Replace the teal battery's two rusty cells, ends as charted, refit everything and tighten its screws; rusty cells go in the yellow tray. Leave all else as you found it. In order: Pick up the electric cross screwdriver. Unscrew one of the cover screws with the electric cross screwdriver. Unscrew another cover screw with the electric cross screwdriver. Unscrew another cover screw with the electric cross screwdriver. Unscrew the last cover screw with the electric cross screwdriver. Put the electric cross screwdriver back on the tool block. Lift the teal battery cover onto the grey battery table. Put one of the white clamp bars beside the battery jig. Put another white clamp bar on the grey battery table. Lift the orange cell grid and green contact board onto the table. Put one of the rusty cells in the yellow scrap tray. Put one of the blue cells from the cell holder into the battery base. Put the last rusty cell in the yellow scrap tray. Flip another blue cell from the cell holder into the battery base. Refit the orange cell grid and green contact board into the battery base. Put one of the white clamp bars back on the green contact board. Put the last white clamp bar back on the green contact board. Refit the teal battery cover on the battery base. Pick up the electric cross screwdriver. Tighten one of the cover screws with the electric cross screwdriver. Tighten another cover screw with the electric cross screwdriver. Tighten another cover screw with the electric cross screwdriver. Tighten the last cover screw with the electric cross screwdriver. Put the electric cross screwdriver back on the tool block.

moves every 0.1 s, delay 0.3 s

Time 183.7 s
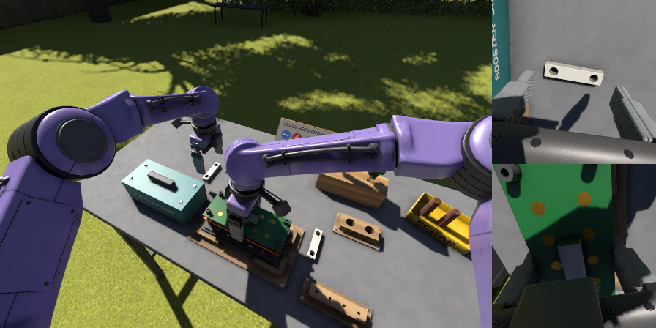C545 R501624320500600500545500589088e576543295 L470627377500600500544500590094e441546303 E503545

L500522500
L500511500
hold
hold
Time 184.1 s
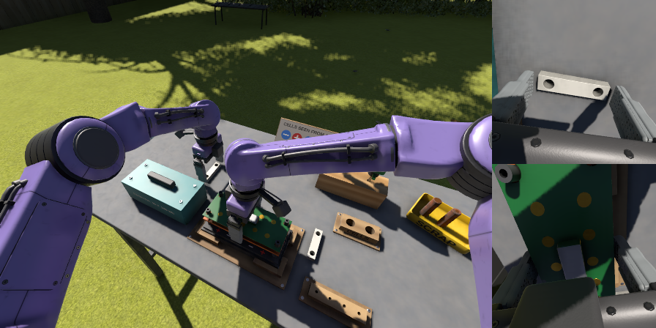C545 R501624320500600500545500589094e576543295 L471638377500600500544500590094e442551304 E503545

hold
R500486500e503496498 L500500500500500500484
R500469500e504488493
R501447500e506479487
R505437499e508474483
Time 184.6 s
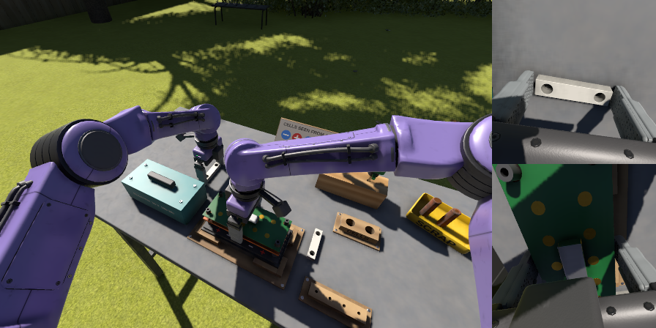C545 R501624320500600500545500589094e576543295 L470640377500600500544500590094e442553305 E503545

R522445496e523478480
R541465493e539487478
R559495490e554501478
R567518489e560513478
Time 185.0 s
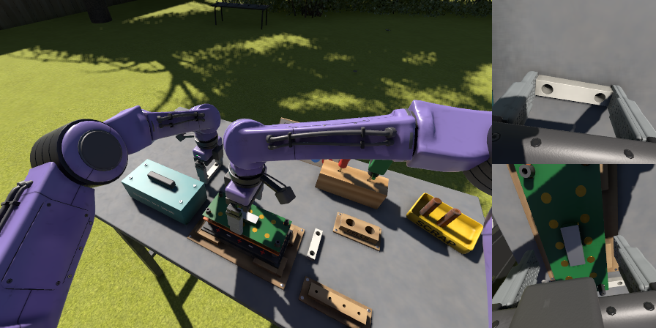C545 R501610320500600500545500589094e578537291 L471640377500600500544500590085e442553305 E503545

R570533488e561523477
R569539488e559528474
R565542488e554532472
R559545489
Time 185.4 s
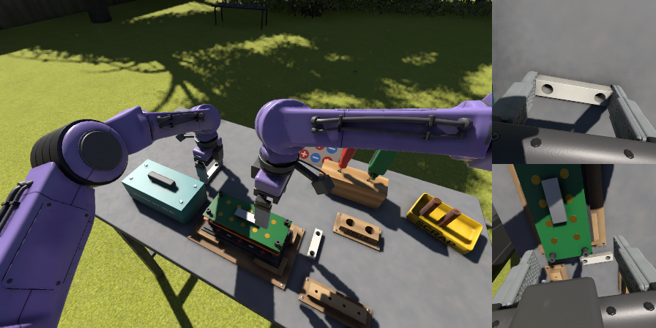C545 R518604317500600500545500589094e594536284 L470640377500600500544500590085e442553305 E503545

R543544491
R525539494
R510525497
R502513499
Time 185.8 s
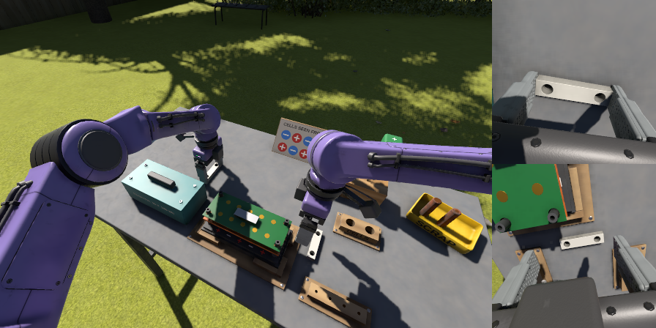C545 R540617314500600500545500589094e613546275 L470640377500600500544500590085e442553305 E503545

hold
hold
hold
R500513500 L500487500
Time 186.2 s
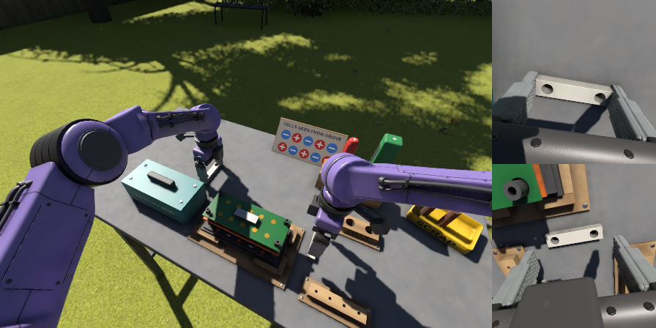C545 R546627312500600500545500589094e617551273 L471640377500600500544500590085e442552305 E503545

R500527500e500513507 L500473499
R500536500 L501453494
R500533499 L503443486
R500522499 L505439473
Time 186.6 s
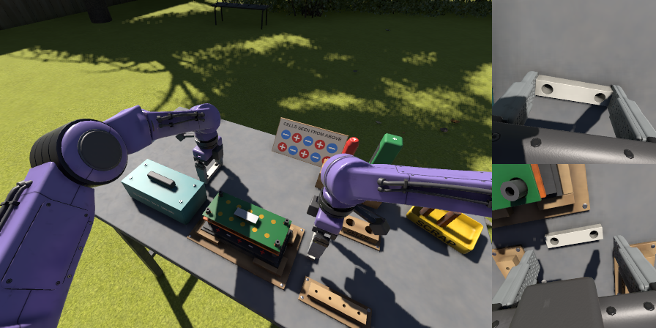C545 R546628313500600500545500589094e617551273 L470639377500600500544500590085e442552305 E503545

L507443461
L509453448
L512463439
L513472434
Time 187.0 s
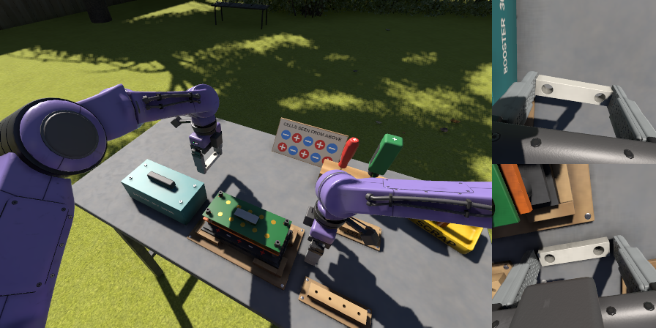C545 R546639312500600499545500589094e616556276 L471623373500600501544499590085e440540300 E503545

L514478431
L513483431
L512488435
L509501451
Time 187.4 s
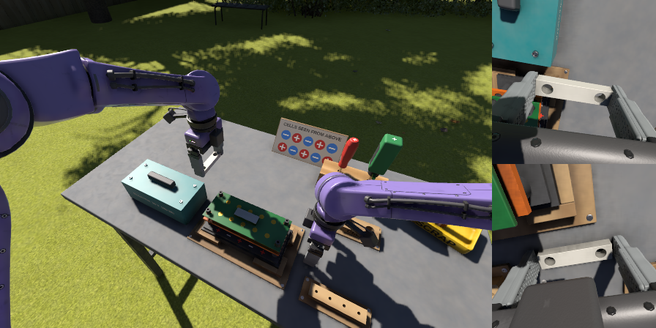C545 R546640312500600500545500589094e616556277 L475608355500600502544499590085e436523287 E503545

L506512469
L503515486
L501510496
hold
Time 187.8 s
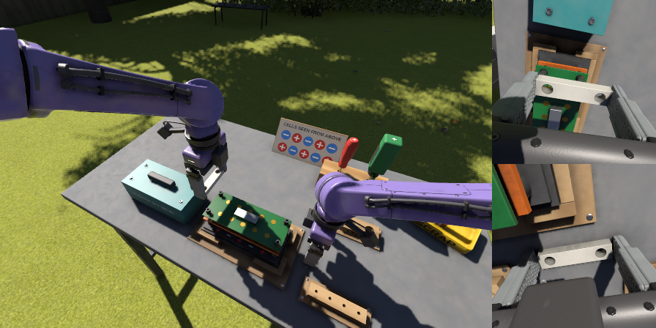C545 R546640312500600500545500589094e616556277 L479604334500600501544499590085e433512274 E503545

hold
hold
R500500500500499500484 L500511499
L500521500
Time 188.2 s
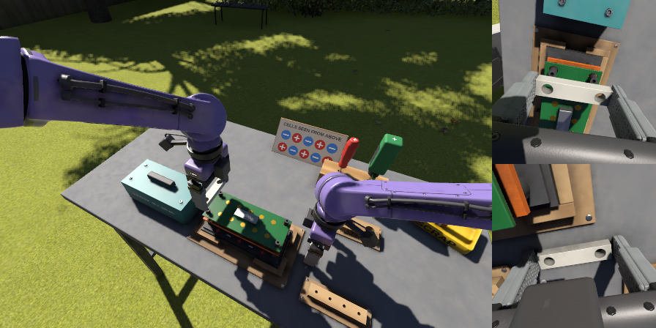C545 R546640312500600500545500589094e616556276 L480608330500600500544500590085e434512273 E503545

L500524500
L500518500
L500510500
hold
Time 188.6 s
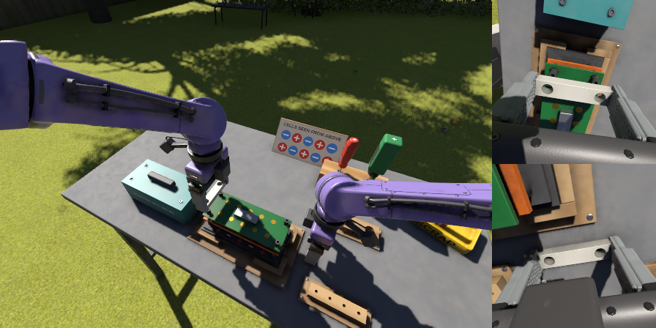C545 R546640312500600500544500590085e616556277 L480611330500600500544500590085e435513274 E503545

hold
hold
R500487500 L500505500
R497473500 L500510500
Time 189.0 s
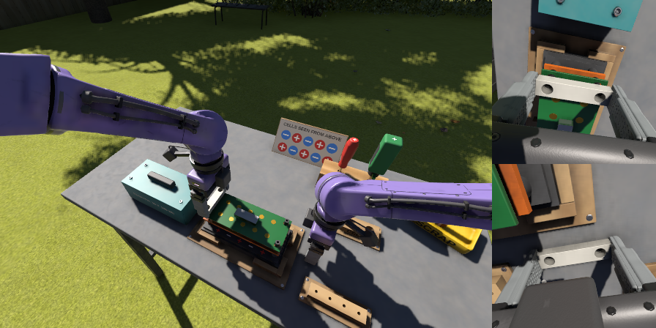C545 R546640312500600500544500590085e616556277 L480616330500600500544500590085e436514276 E503545

R488456499e497481496 L500510499
R476447497500500500500
R464443495
R457443494 L499500500
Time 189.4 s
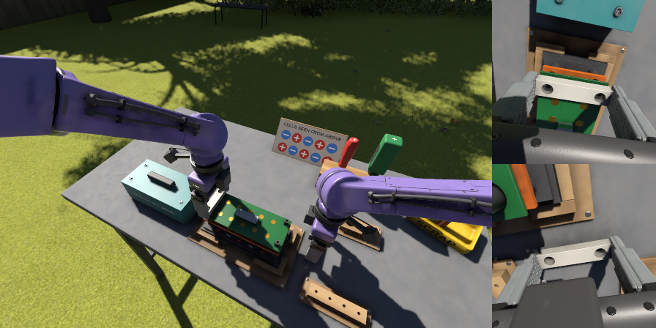C545 R546635312500600500544500590085e616555276 L480618330499600500544500590085e436514277 E503545

R454446494e467465510
R456451494e467470509
R465471495e474482509
R475491496
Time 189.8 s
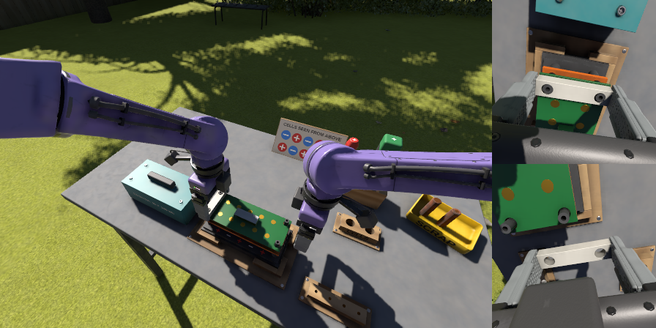C545 R534616311500600500544500590085e610544277 L480618330500600500544500590085e436515278 E503545

R487504498
hold
hold
hold
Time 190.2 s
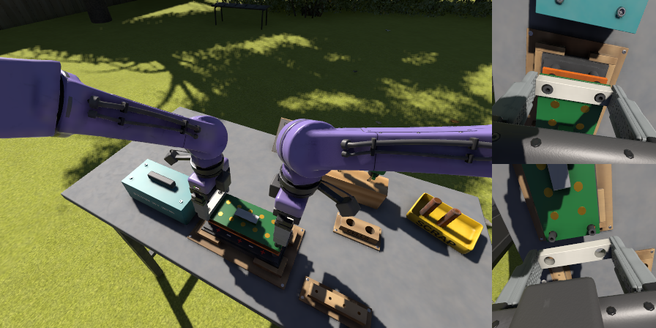C545 R523607309501600500544500590085e601536280 L480618330500600500544500590085e436515278 E503545

hold
R500511500 L500500500500500500510
R500521500
R500524500
R500519500
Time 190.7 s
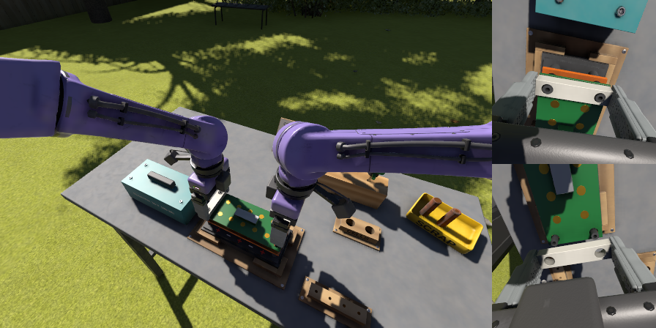C545 R522607309500600500544500590085e599537281 L480618330500600500544500590085e436515277 E503545

R500510500
hold
hold
hold
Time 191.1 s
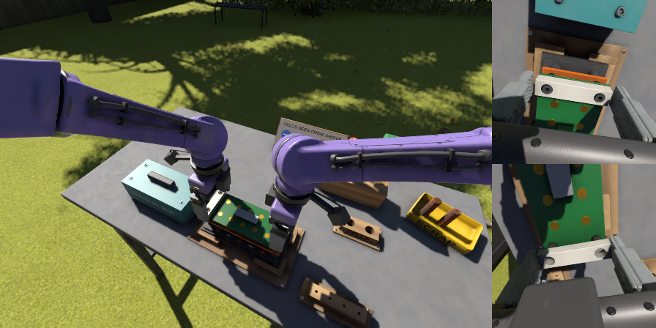C545 R522614309500600500544500590085e599539283 L480618330500600500544500590094e436515277 E503545

R500506500 L500484500
R500510500e501507504 L496469502
R500511499 L481460510
L461465519
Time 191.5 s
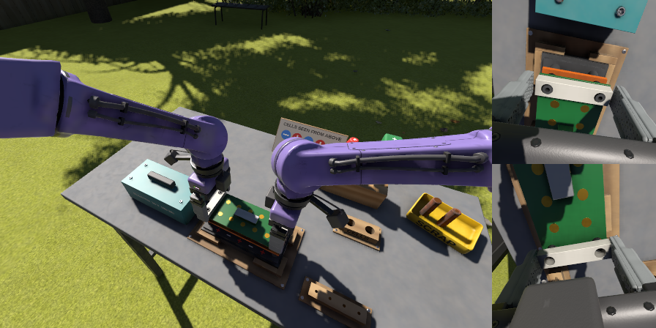C545 R522615309500600500544500590085e599539283 L480618330500600500544500590094e436515277 E503545

L442479529
L431494535
L427503537
L429507536
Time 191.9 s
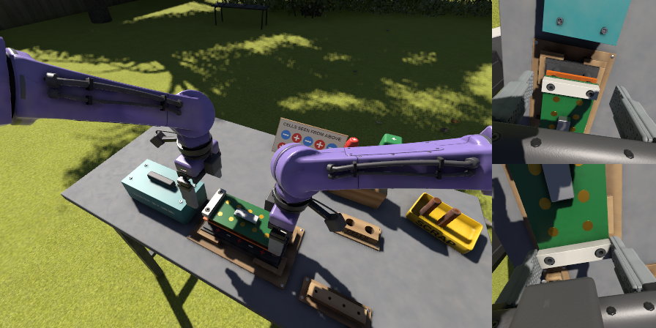C545 R522618309500600500544500590085e599541284 L472606334500600501544500590094e431513273 E503545

L439506530
L453505523500500500500
L472503514
hold
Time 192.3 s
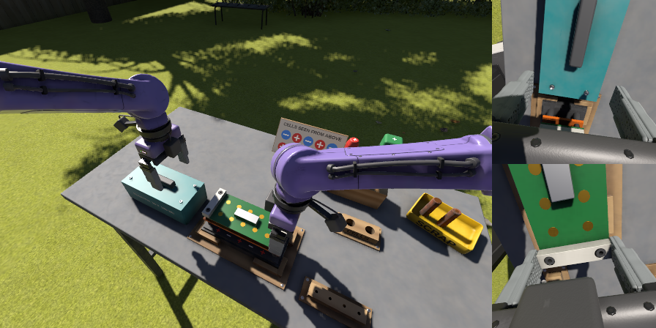C545 R522618309500600500544500590085e599541284 L449607346500600500544500590094e419517275 E503545

hold
L500500500
hold
R500500500500501500510 L500502500500500500460
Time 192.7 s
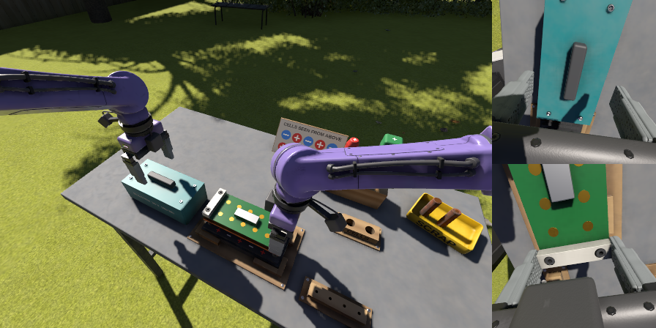C545 R522618309500600500544500590085e599541284 L439608351501600500544500590094e413521277 E503545

L500514500500500500460
L501527500500500500460
L501536500500500501484
L501535500
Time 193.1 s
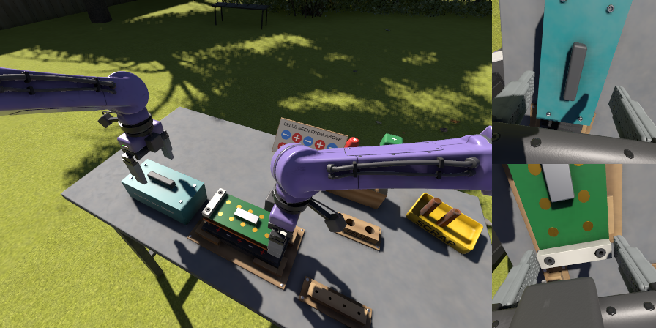C545 R522618309500600500545500590094e599541284 L439608351500600500544500590077e413521277 E503545

L500524500
hold
hold
hold
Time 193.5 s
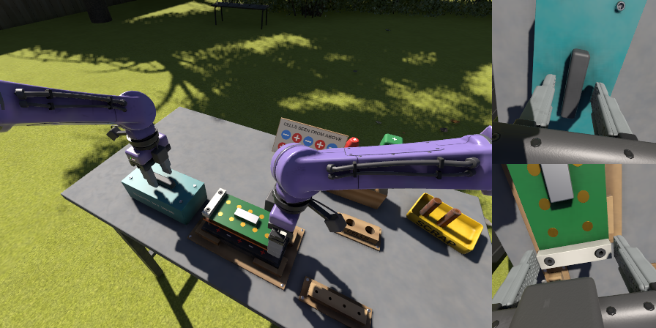C545 R522618309500600500545500589094e599541284 L439619351500600500544500590045e414524281 E503545

hold
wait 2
L500500500500500499460
L500500500500500500460
L500500500500500500460
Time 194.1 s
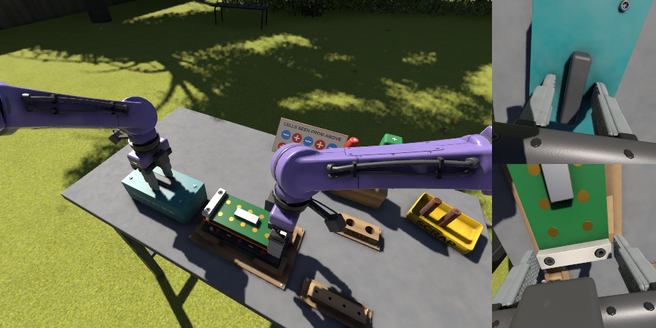C545 R522618309500600500545500589094e599541284 L439621351499600500544500590045e414524282 E503545

L500500500500500500481
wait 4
R500486500 L500485500
R502471501500502500500 L501469500
R509454506500512500500e506480482 L506447498
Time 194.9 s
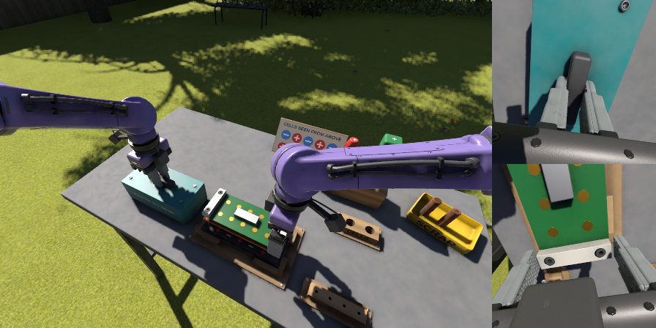C545 R522618309500600500545500589094e599541284 L439621351500600500544500590019e414525282 E503545

R519448511500524500500e510478476 L513434493
R535453521500533500500e517483473 L526431486
R549463530500536500500e521490473 L538437480
R559473537500536500500e522497475 L552452474
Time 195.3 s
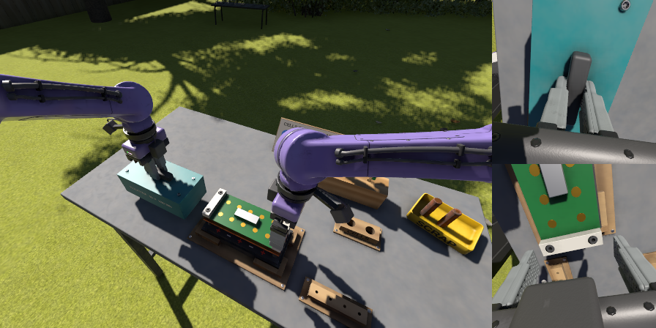C545 R524608310500600500551500586094e600537281 L440610350500600500544500590019e414522279 E503545

R563477539500535500500e520500478 L562467470
R563478540500535500500e515500482 L568483466
R563477540500535499500e510499487 L571493464
R563477540500536499500e505498491 L571499463
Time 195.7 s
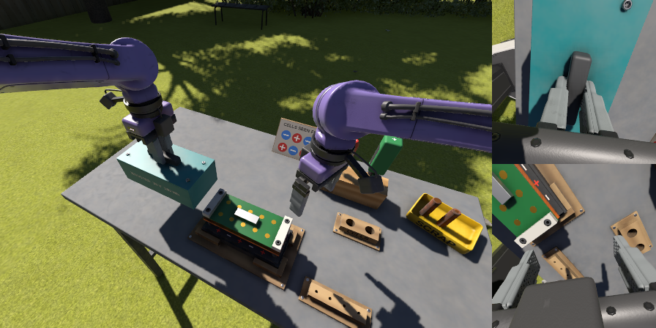C545 R539596320499600500581500558094e606533272 L453590344500600500544500590019e419514271 E503545

R563477540500536499500e501497495 L572502463
R563478540500536499500e498497499 L571503463
R563478539500535499500 L568504465e530498500
R562478539501535499500 L554508472e520502507
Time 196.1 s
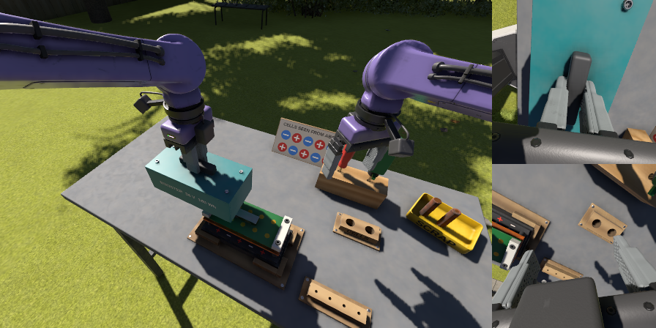C545 R560588334499600500598501520094e611533267 L476587332500600500544500590019e430509266 E503545

R558480537501534499500 L537513480e512505510
R545488530501529499500 L519512490
R531497521500522499500
R516503511500513499500 L502502498
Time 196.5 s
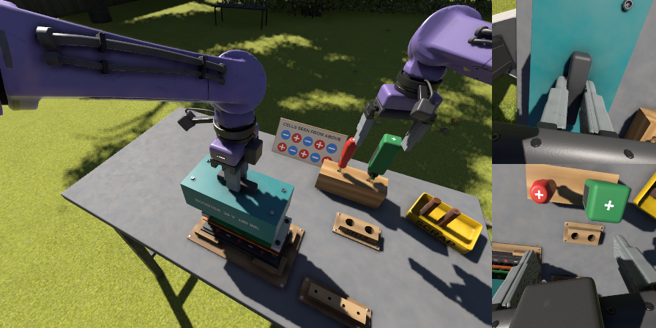C545 R581580347499600500598501479094e609532268 L497589322499600500544500590019e440508265 E503545

hold
hold
R500500500
hold
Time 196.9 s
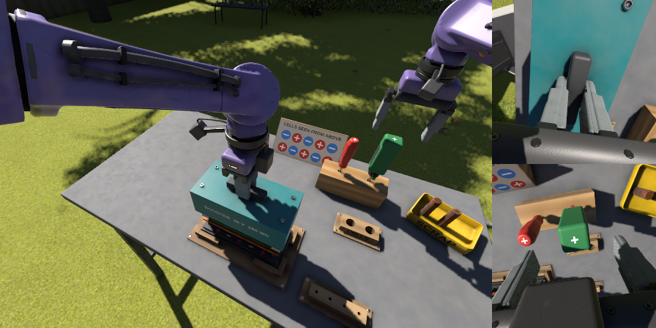C545 R592579354499600500590501456094e606532271 L501592320500600500544500590019e442508267 E503545

R500502501500500500472 L500501500
R501513502499499500500 L500509500
R502527503 L500519500
R502544503499499501500 L500527500
R501554502499499501500e513519504 L500531501
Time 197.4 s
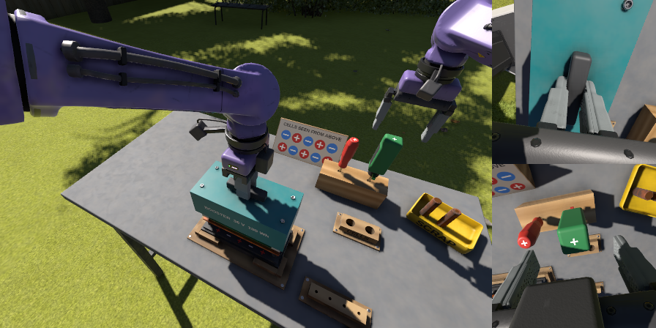C545 R592579354500600500589500455086e606532272 L501592320500600500544500590019e442508267 E503545

R500553500 L500531500
R500542499 L500531500
R499524499 L500529499
L499527499
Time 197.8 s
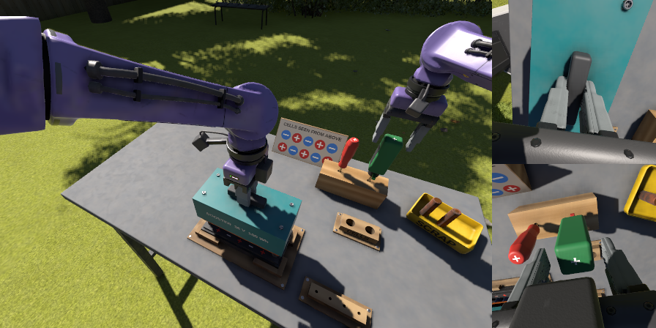C545 R592591355499600499590500456066e608536273 L501600320500600500544500590019e444510269 E503545

R499502499 L499518499
hold
hold
hold
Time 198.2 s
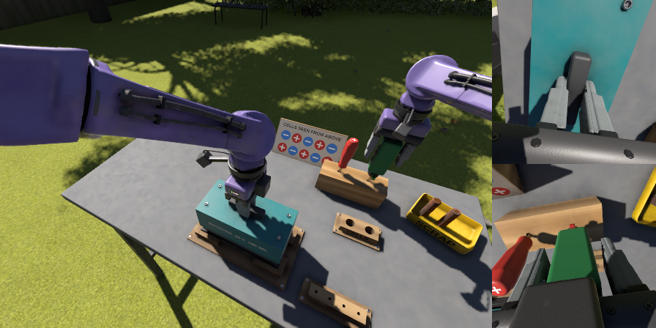C545 R592602355499600498590500457066e610540274 L501611320500600500544500590019e446512273 E503545

hold
R500499500500500500460 L501499500
R500500500500500500460
R500500500500500500460 L501499501
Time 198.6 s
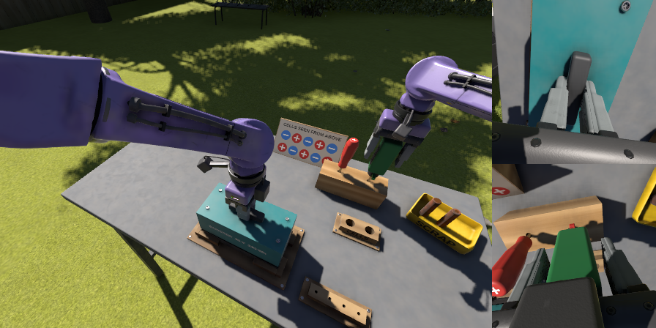C545 R592603355499600498590500457066e610540274 L501613320500600500544500590019e447513274 E503545

R500500500500500500490 L500499501
R500500500500500500490 L499499501
R500500500500500500490 L498499500
L498499499
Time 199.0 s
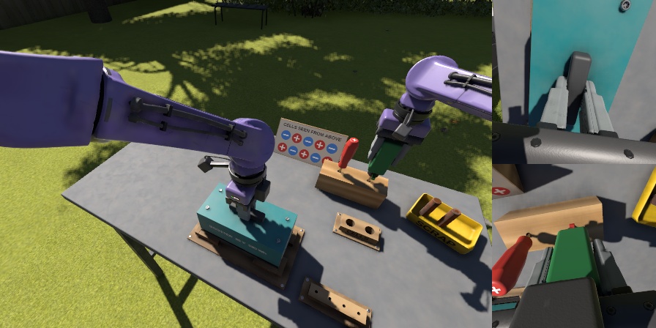C545 R592602355499600498590500457046e610540274 L501613320500600500545500589019e447513274 E503545

L499499498
L501499498
hold
L501500500
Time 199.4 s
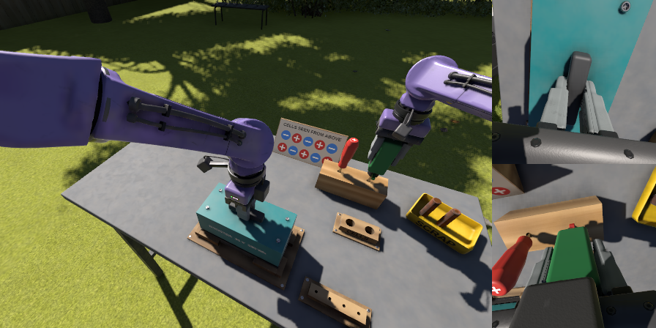C545 R592602355499600498590501457046e610540274 L501613320500600500544500590019e447513274 E503545

L500501501
L500503501
L500503500
L500502500
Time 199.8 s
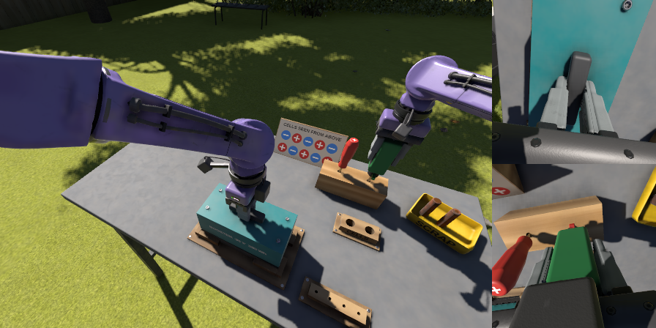C545 R592602355499600498590500457046e610540274 L501613320500600500544500590019e447513274 E503545

hold
hold
L500499500
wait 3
L500500500500500500540
L500500500500500500540
L500500500500500500540
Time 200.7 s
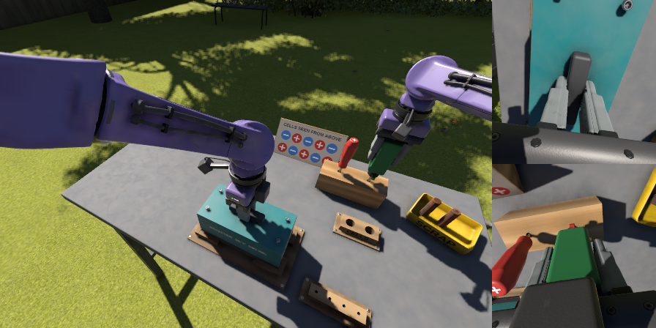C545 R592602355499600498590500457046e610540274 L501614320500600500544500590019e447513274 E503545

L500500500500500500536
hold
hold
hold
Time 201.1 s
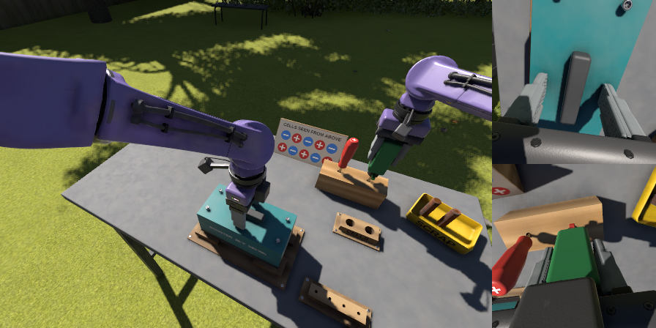C545 R592602355499600498590500457046e610540274 L501614320500600500544500590080e447513275 E503545

hold
R500489500
R500476500
R500459501
R500449501
R500452501
R500461500e492491500 L499500499
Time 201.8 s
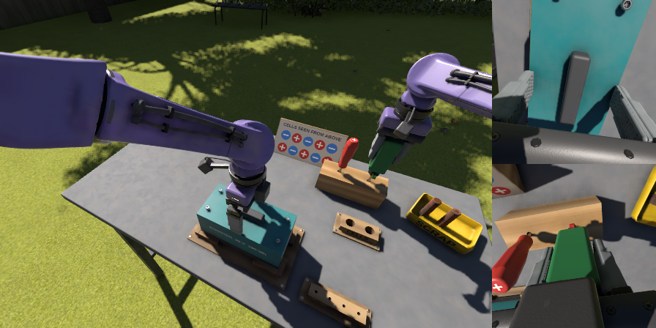C545 R592600355498600498590501457046e609539274 L501614320500600500544500590094e447513274 E503545

R500477500
hold
hold
R500499500
